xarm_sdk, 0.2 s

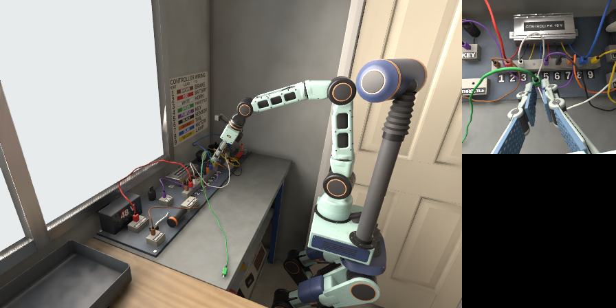R 562 32 182, 48 -2 -88, 19 -97 12, 12. Base. Camera 87 1017 678, 35 -85 -40, -92 -39 3
arm.set_servo_cartesian([562.3, 31.6, 181.9, 172.1, -27.7, 14.5])
arm.set_gripper_position(72)
base.move(0.0, 0.0, 0.0)

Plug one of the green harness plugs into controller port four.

arm.set_servo_cartesian([597.6, 40.9, 140.5, 177.6, -33.4, 4.5])
arm.set_gripper_position(0)
base.move(0.3, 0.0, 0.0)
